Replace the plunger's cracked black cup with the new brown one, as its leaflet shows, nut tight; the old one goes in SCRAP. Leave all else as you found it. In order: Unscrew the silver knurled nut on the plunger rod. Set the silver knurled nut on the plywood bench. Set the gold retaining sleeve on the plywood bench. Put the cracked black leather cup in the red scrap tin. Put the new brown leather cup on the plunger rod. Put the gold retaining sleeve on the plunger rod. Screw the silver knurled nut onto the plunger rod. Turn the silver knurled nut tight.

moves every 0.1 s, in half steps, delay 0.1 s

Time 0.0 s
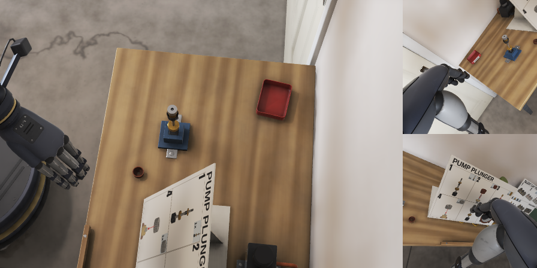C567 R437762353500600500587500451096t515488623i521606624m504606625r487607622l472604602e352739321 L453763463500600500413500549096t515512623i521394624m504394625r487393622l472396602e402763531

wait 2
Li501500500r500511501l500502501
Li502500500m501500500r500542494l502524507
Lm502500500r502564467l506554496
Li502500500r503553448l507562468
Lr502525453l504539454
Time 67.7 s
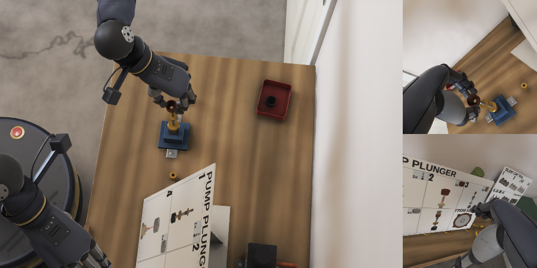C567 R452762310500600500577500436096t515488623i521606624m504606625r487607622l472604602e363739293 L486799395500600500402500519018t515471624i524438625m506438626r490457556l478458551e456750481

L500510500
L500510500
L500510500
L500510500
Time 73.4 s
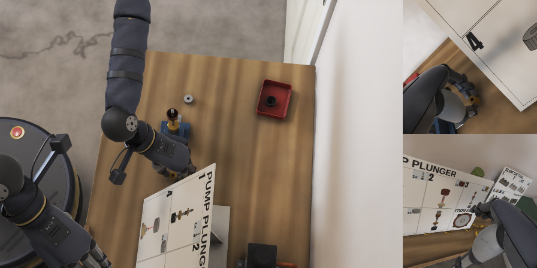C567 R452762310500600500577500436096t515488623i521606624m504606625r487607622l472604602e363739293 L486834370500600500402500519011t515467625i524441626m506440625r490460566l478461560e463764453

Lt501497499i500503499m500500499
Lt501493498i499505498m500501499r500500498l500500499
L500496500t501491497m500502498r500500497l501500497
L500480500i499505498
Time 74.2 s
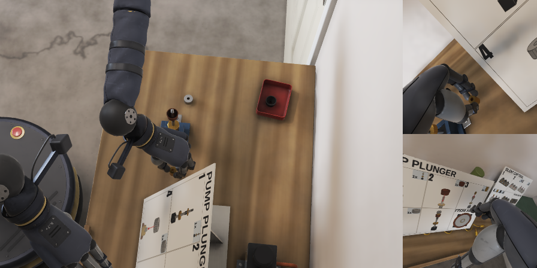C567 R452762310500600500577500436096t515488623i521606624m504606625r487607622l472604602e363739293 L486823372500600500402500519008t515465624i524442626m506441625r490460561l479460555e463758458

L499410552t502491498m500503499l500500498
L500416559t502490497i499507498m500504498r500499497l500500498
L500420562t502489497l500499498
L498434561
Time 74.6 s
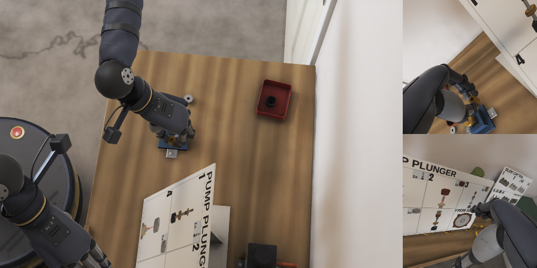C567 R452762310500600500577500436096t515488623i521606624m504606625r487607622l472604602e363739293 L486804384500600500402500519008t515465624i524442626m506441625r490460558l479460553e460751472

L499448555r500499499l500499499
L499474541t502491497m500503499l500499499
L502496526t501493498i498506498m500502500r499499499
L502504511r499499499
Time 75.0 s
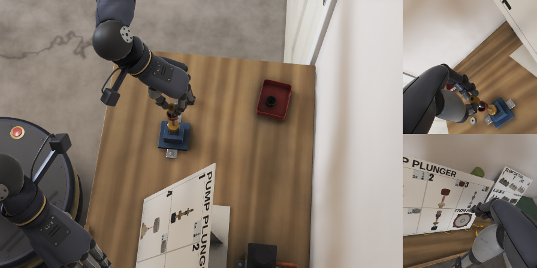C567 R452762310500600500577500436096t515488623i521606624m504606625r487607622l472604602e363739293 L486795395500600500402500519008t515465624i525442626m506442624r490459557l478459551e456749481

L500502503r499498499
Lt502493498
hold
hold
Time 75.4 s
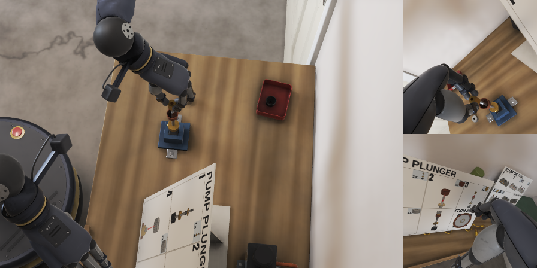C567 R452762310500600500577500436096t515488623i521606624m504606625r487607622l472604602e363739293 L486796396500600500402500519008t515465624i524442626m507441625r490457556l478458551e455749482

L499504499
L499508496
L499510496
L499510499
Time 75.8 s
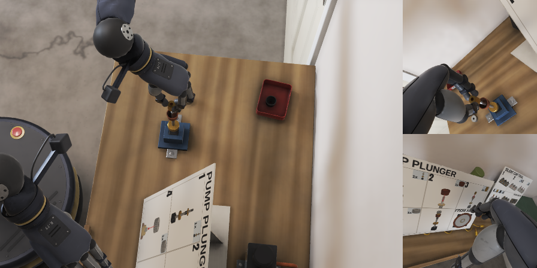C567 R452762310500600500577500436096t515488623i521606624m504606625r487607622l472604602e363739293 L486797395500600500402500519008t515465624i524442626m506441625r489457556l478458551e456750481

L500510500
L499510501
L499510501
L500512500
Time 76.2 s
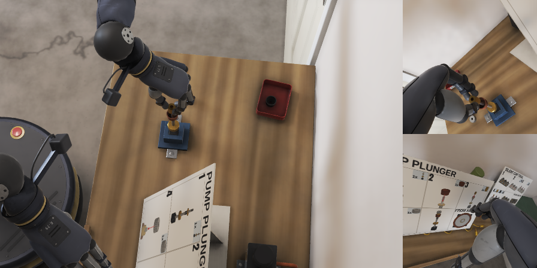C567 R452762310500600500577500436096t515488623i521606624m504606625r487607622l472604602e363739293 L486799395500600500402500519008t515465624i524442626m506441625r489457556l478458551e456750481

L500512500
L500510500
L499510501e501496501
L499510501
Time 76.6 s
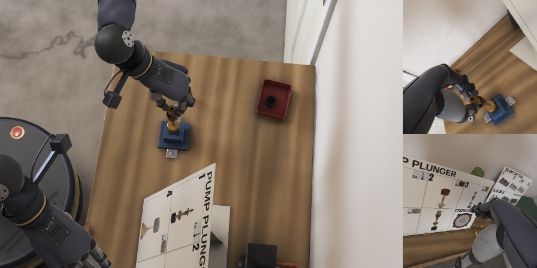C567 R452762310500600500577500436096t515488623i521606624m504606625r487607622l472604602e363739293 L486802395500600500402500519008t515465624i524442626m506441625r489457556l478458551e456751481

L500508500
L500510500
L500510500
L500510500
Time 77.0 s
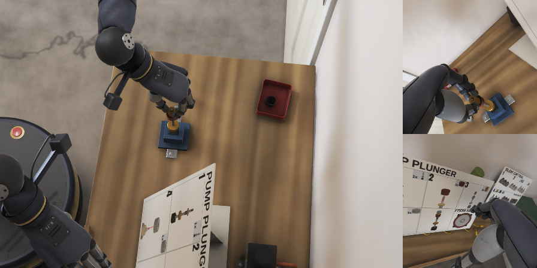C567 R452762310500600500577500436096t515488623i521606624m504606625r487607622l472604602e363739293 L486804395500600500402500519008t515465624i524442626m506441625r489457556l478458551e456751481

hold
hold
hold
Lt501496499i499503499m500501499
Lt500499500i500501500m500501500
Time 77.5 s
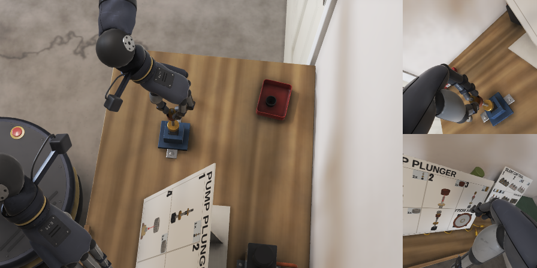C567 R452762310500600500577500436096t515488623i521606624m504606625r487607622l472604602e363739293 L486805395500600500402500519008t515465624i524442626m506441625r489457556l478458551e456751481

Lt500501500i500499500m500499500
Lt500503500i500497500m500497500
Lt500504500i500496500m500496500
Lt500506500i500492500m500493500r500501502l500501501
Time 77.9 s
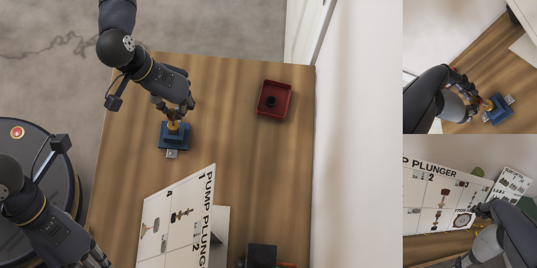C567 R452762310500600500577500436096t515488623i521606624m504606625r487607622l472604602e363739293 L486805395500600500402500519014t515468624i524439626m507439625r489457556l478458551e456751481

Lt500504500i500494499m500495500r500502503l500501503
Lm500497500r501503505
Li499499500r500501506l501502506
Lr500500504l501500503
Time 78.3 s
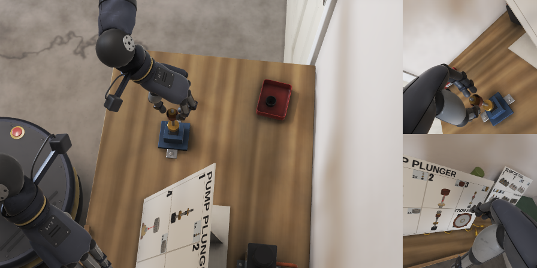C567 R452762310500600500577500436096t515488623i521606624m504606625r487607622l472604602e363739293 L486805395500600500402500519023t515472624i524434625m507434625r490460561l478460555e456751481

L500494500i500501500r500500504l500500503
L500482503l500500502
L504480513t500501500i500500499r500500502l500500502
L511494530i500499500r500500502
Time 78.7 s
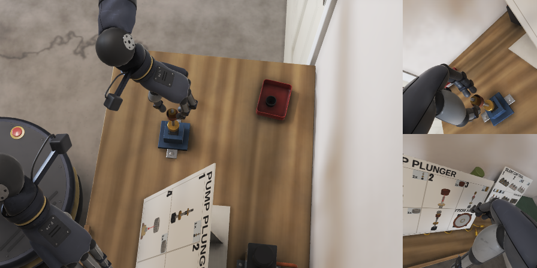C567 R452762310500600500577500436096t515488623i521606624m504606625r487607622l472604602e363739293 L486803396500600500402500519023t515472624i524435625m507434625r490460565l478460558e455751482

L517518549m500499500r500500501l501500501
L521540562t500501500
L522558566t500501500i500499500m500498500
L522568563t500501500
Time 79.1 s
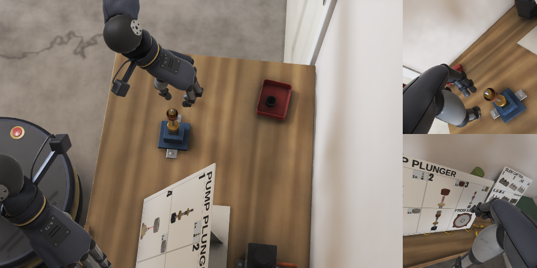C567 R452762310500600500577500436096t515488623i521606624m504606625r487607622l472604602e363739293 L490808407500600500402500519025t515473624i524433625m507433625r490460566l479460559e449752492

L519570553t500502500i500498500
L514566539m500499500
L509558524
L504544513
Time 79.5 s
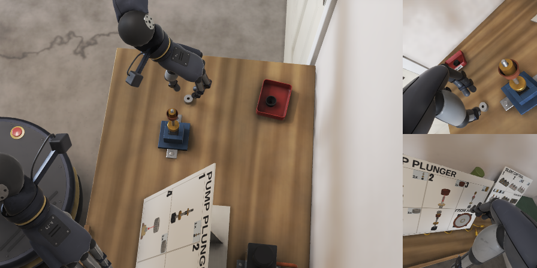C567 R452762310500600500577500436096t515488623i521606624m504606625r487607622l472604602e363739293 L494823417499600500402499519028t515475624i524431625m507432625r490460566l479460559e445754497

L501526504
hold
L500502500
hold
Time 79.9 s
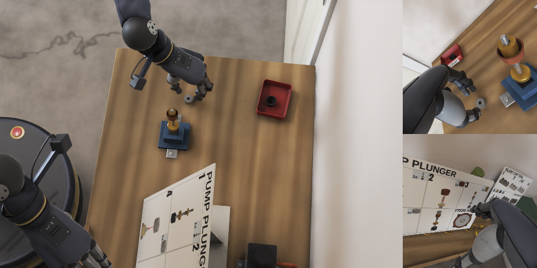C567 R452762310500600500577500436096t515488623i521606624m504606625r487607622l472604602e363739293 L494828419500600500402500519029t515475624i524431625m507431625r490460566l479460559e445754497

hold
L499508501
L497520503
L499528501
L500528500
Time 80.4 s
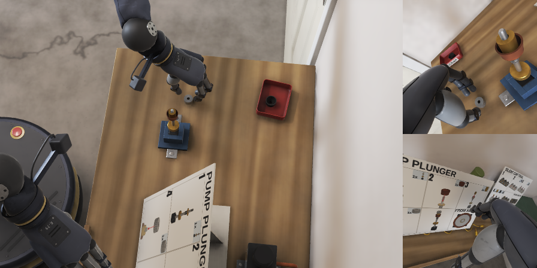C567 R452762310500600500577500436096t515488623i521606624m504606625r487607622l472604602e363739293 L494831419500600500402500519029t515475624i524431625m507431625r490460566l479460559e446755496

L500524500
L499518501
L497510500
hold
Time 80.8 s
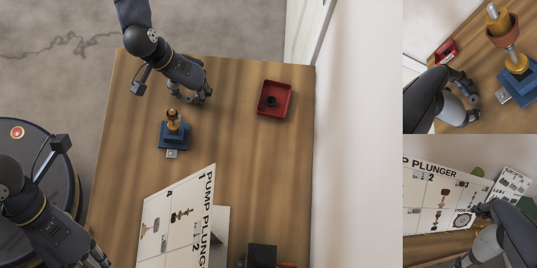C567 R452762310500600500577500436096t515488623i521606624m504606625r487607622l472604602e363739293 L494836419500600500402500519029t515475624i524431625m507431625r490460566l479460559e446756495

L500500500
Lt500495500i500504500m500504500
Lt500494500i500505500m500505500
Li500505500
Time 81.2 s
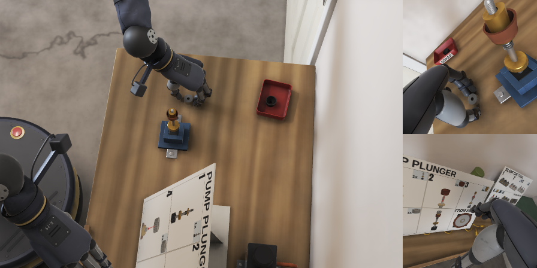C567 R452762310500600500577500436096t515488623i521606624m504606625r487607622l472604602e363739293 L494836419500600500402500519023t515472624i524434625m507434625r490460566l479460559e446756495

Lt500495500i500505500m500505500
Lt500496500i500505500m500505500
Lt501497499i500502499m500501499
Lt501493498i499503499m500502499r500500498l500500499
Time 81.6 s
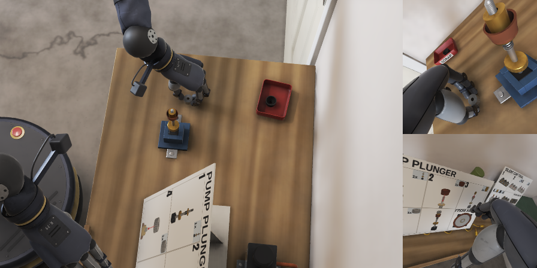C567 R452762310500600500577500436096t515488623i521606624m504606625r487607622l472604602e363739293 L494836419500600500402500519016t515469625i524438626m507438625r490460566l479460559e446756495

Lt501488496i499504498m499503498r500500497l500500497
L500498500t501489497
L499484499i499506498m500505498r500500497
L499464499m500505498r500500497l501499498
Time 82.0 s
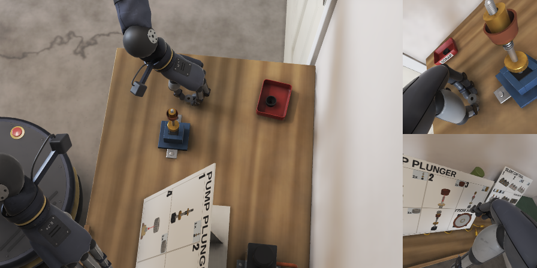C567 R452762310500600500577500436096t515488623i521606624m504606625r487607622l472604602e363739293 L494835419500600500402500519014t515466624i524438625m506438625r490460563l479460556e446756495

L496440490l501499498
L494420478r500500497l501499498
L489414470l500500498
L488416463r500499497l500500498e513486485
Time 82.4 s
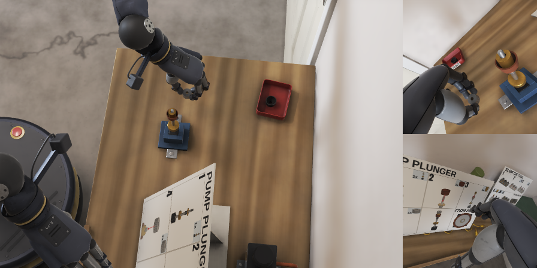C567 R452762310500600500577500436096t515488623i521606624m504606625r487607622l472604602e363739293 L492819415500600500402500519013t515467624i524438625m506439625r490460560l479459554e446754496

L487418455e521484476
L484420452r500499498l500499498e524486470
L481426450e529488463
L483434448t500491497r499499498e528488456
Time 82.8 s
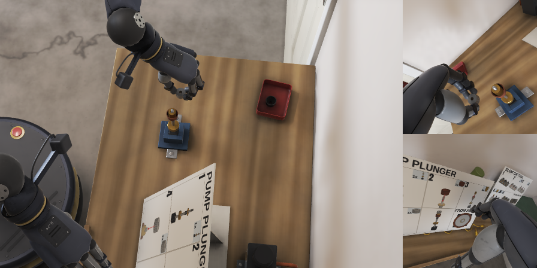C567 R452762310500600500577500436096t515488623i521606624m504606625r487607622l472604602e363739293 L488800403500600500402500519013t515467624i524438625m506439625r490459557l479459552e450751490

L484454452e525488459
L485476460e520488466
L491500473e514496477
L496514487
